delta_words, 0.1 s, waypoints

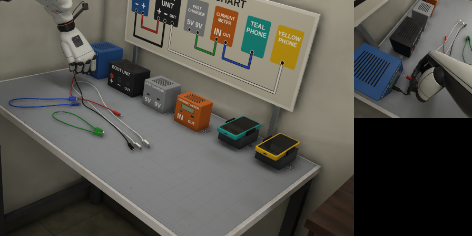R -300 628 1625, -9 86 50, 72 40 -57, 0, tips 24 53 155, 26 79 157, 9 64 90, -14 61 81, -31 59 73. Base. Camera 674, 6 44 90, 99 -14 0

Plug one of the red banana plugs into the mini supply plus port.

R right 1 down 1 open 1t501504498i501496498m500499501r500500500l501500500 B500501500
